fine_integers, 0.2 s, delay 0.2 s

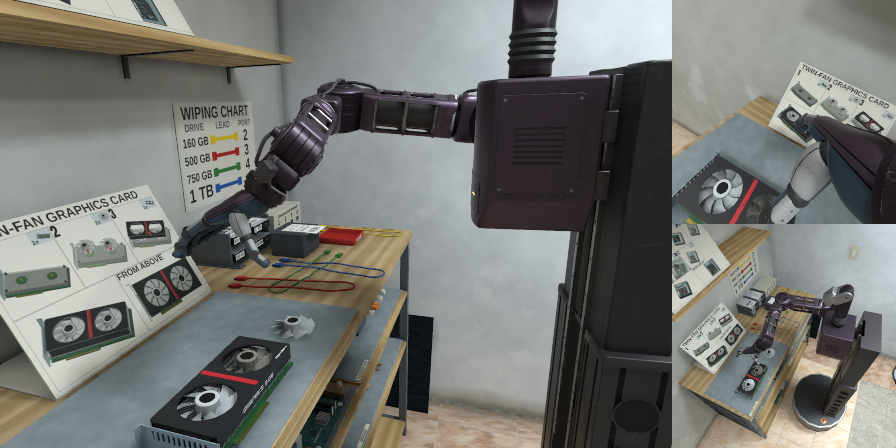R 484 213 219, 5 34 -94, 100 -6 3, 81, tips 13 -31 89, 18 110 90, 3 110 91, -11 111 87, -26 105 69. Base. Camera 176 749 442, 23 -93 -27, -97 -23 -3
48429,21322,21877,-21053,-19868,-3986,8060,1258,-3114,8921,1765,10969,8997,322,11030,9076,-1061,11082,8731,-2602,10541,6945,0,0,0

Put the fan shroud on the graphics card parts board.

48370,21342,18333,-21055,-19864,-3982,8060,1256,-3128,8910,1766,10994,9017,322,11036,9123,-1060,11031,8805,-2588,10536,6978,-3,2,0
